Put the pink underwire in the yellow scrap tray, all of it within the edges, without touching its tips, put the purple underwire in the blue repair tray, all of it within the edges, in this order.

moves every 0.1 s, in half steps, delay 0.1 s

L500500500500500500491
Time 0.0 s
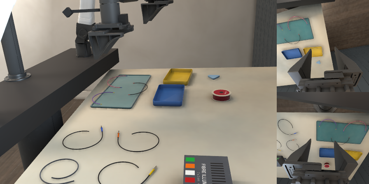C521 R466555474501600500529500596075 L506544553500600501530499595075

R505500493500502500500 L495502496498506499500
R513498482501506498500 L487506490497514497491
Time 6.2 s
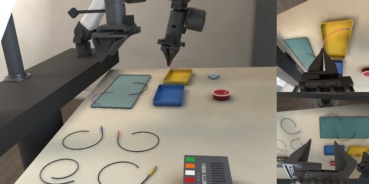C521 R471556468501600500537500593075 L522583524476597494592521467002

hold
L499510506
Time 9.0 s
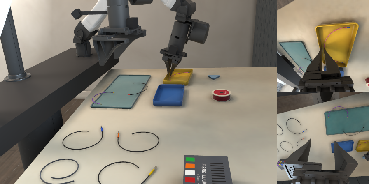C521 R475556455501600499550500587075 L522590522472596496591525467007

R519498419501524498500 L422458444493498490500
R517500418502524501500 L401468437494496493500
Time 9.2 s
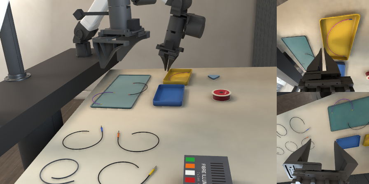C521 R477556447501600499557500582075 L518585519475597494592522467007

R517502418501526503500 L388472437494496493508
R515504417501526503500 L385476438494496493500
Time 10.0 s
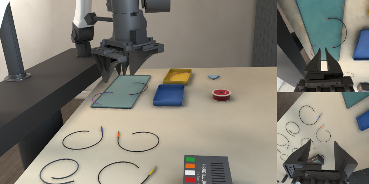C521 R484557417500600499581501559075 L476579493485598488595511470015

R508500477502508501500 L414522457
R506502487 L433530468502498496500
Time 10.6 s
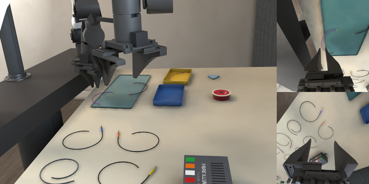C521 R485557412500600499584501555075 L455586482489598487596507472015

hold
hold
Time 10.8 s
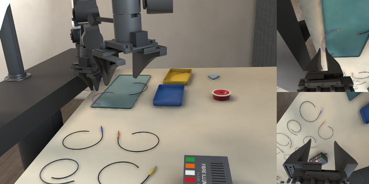C521 R485557412500600499584501555075 L455588482489598487596507472015

hold
L492522503
L490538502
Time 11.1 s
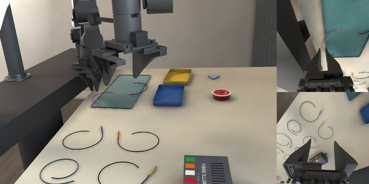C521 R485557412500600499584501555075 L455588482489598487596507472015

L490540502
L495534502500502500500
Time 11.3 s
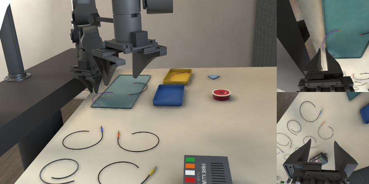C521 R485557412500600499584501555075 L454590481489598487596507472015

L497524501
L498520505
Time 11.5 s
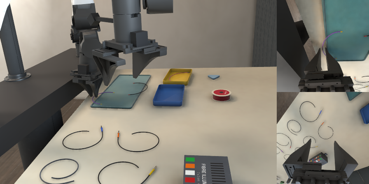C521 R485557412500600499584501555075 L453593481489598486596507472015

hold
L498514505503500499497
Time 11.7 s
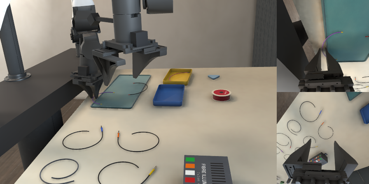C521 R485557412500600499584501555075 L454594481489598486596507472015

hold
hold
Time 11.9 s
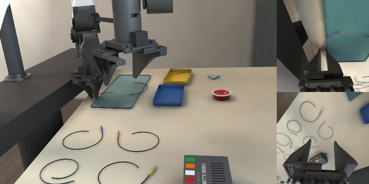C521 R485557412500600499584501555075 L454594481489598486596506472014

L497514507502500501497
hold
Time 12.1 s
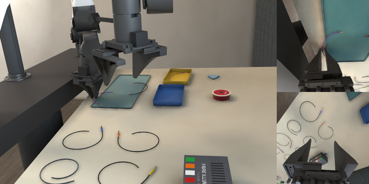C521 R485557412500600499584501555075 L454594481489598486596506472012

L494514508504500502497
hold
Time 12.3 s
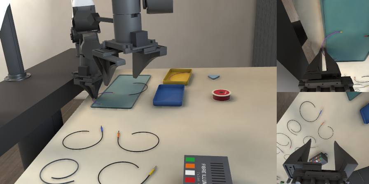C521 R485557412500600499584501555075 L454594481490598486596506472008

hold
hold
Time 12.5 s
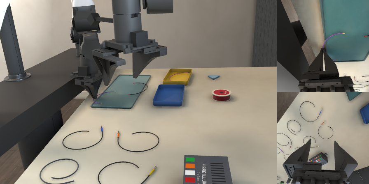C521 R485557412500600499584501555075 L454594481490598486596506472002

hold
L499488502500500500500
L508462497498500499500
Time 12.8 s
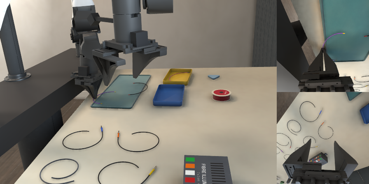C521 R485557412500600499584501555075 L454594481490598486596506472002

L521442492
L541432486496498500500
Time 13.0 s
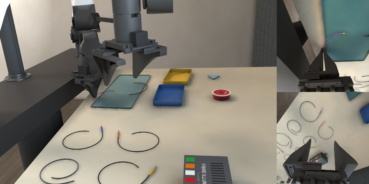C521 R485557412500600499584501555075 L454592482490599487596506472002

L575440485496494500500
L600456487499490502500
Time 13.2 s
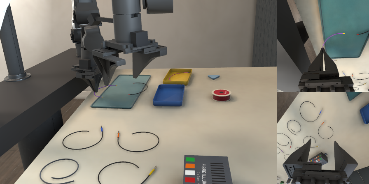C521 R485557412500600499584501555075 L458587481490599487596506472002

L614468489501490503500
L618482491503490503500
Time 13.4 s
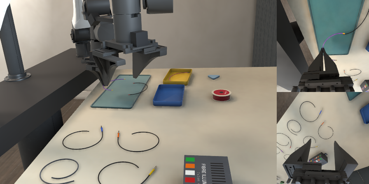C521 R485557412500600499584501555075 L467582480490598486597506475002

L619494494505490504500
L621502493505490504500
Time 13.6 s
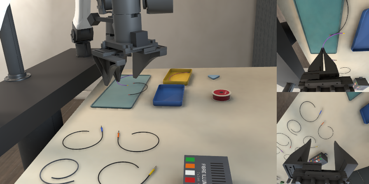C521 R485557412500600499584501555075 L479579479491598485597506479002

L612508493503490503500
L598514495503490503500
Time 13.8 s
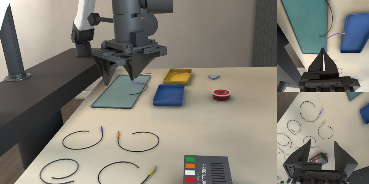C521 R485557412500600499584501555075 L491579478490599486598507482002

L577526499504492502500
L560534503
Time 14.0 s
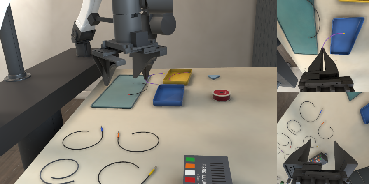C521 R485557412500600499584501555075 L501580477491599486599507486002

L537538505501496503500
L521534503501498503500
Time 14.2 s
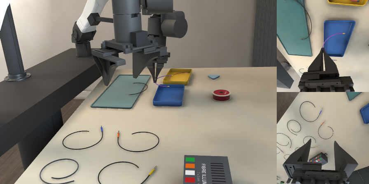C521 R485557412500600499584501555075 L508583477491599486599507487002

L508524501
L504514500
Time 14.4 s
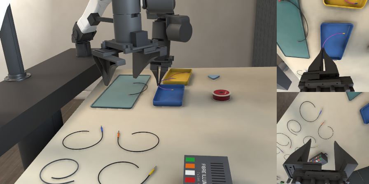C521 R485557412500600499584501555075 L509586477490599487599508489002

L506508501500500500500
hold
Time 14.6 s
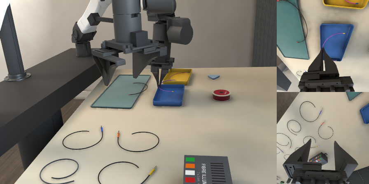C521 R485557412500600499584501555075 L510586477490599487599508489002

L504510500
L505524498
L505540498497500501500
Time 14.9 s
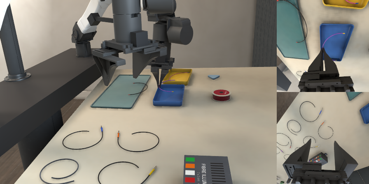C521 R485557412500600499584501555075 L510587477490599487599508489002

L504544502
L500538504
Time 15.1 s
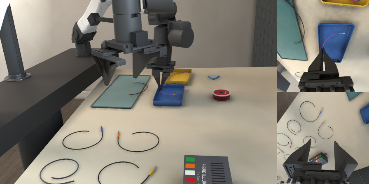C521 R485557412500600499584501555075 L511590476491598485599508489002

L500532504
L499526506
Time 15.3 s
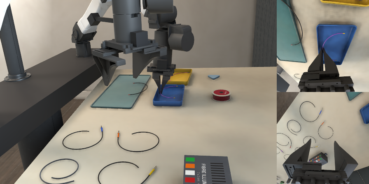C521 R485557412500600499584501555075 L511592476491598485599507489002

L498520505
L498516505
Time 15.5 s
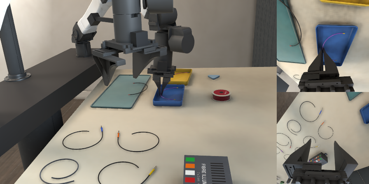C521 R485557412500600499584501555075 L511593476491598485599507489002

hold
hold
L498514505502500501507
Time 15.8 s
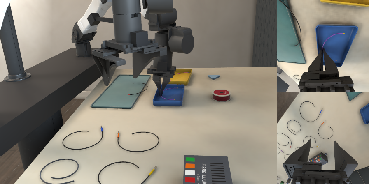C521 R485557412500600499584501555075 L511593476491598485599507489002

hold
L499516506
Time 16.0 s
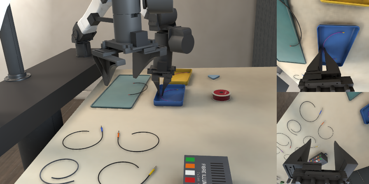C521 R485557412500600499584501555075 L511593476491599485599507489008

hold
L501502503
L505478498498500499500
L507454499
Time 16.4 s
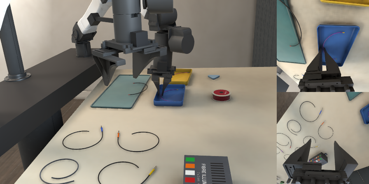C521 R485557412500600499584501555075 L511593476491599485599508489008

L506434501497500497500
L499416508
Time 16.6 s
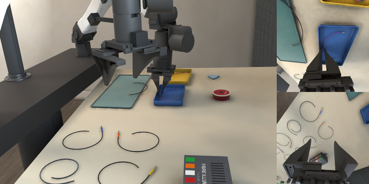C521 R485557412500600499584501555075 L510591477490599486599509489008

L484400517495500496500
L470398528
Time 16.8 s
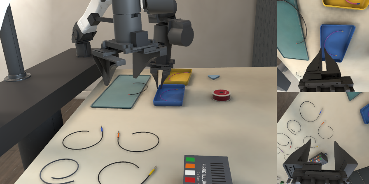C521 R485557412500600499584501555075 L510585478490599487599509489008

L461414544
L458436549502500501540
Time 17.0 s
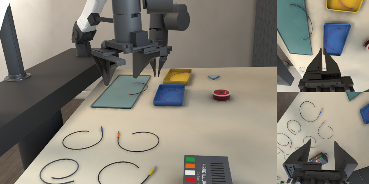C521 R485557412500600499584501555075 L507575480491598485599507488008

L463452545502500501540
L471462535502500501540
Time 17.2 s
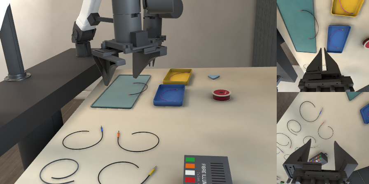C521 R485557412500600499584501555075 L503568484492598485599507488008

L477470527500500500540
L484476517498500499527
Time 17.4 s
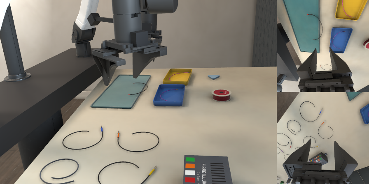C521 R485557412500600499584501555075 L501565488491599486599507489048

hold
hold
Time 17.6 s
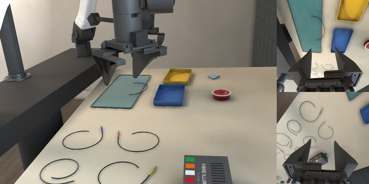C521 R485557412500600499584501555075 L499564489491598485599507489075

hold
hold
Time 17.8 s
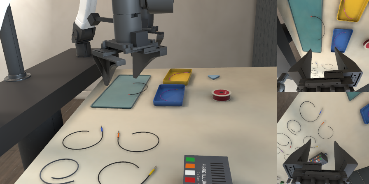C521 R485557412500600499584501555075 L499563490491598485599507489075

hold
hold
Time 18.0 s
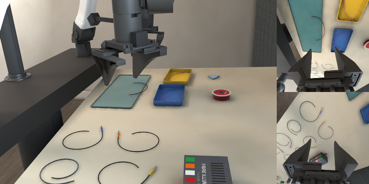C521 R485557412500600499584501555075 L499563490491598485599507489075

hold
hold
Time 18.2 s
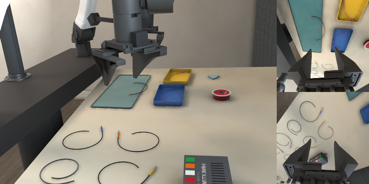C521 R485557412500600499584501555075 L499563490491598485599507489075

hold
hold
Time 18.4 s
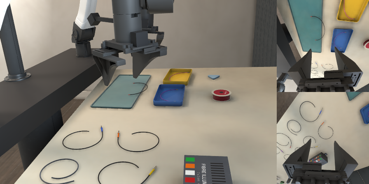C521 R485557412500600499584501555075 L499563490491598485599507489075

done
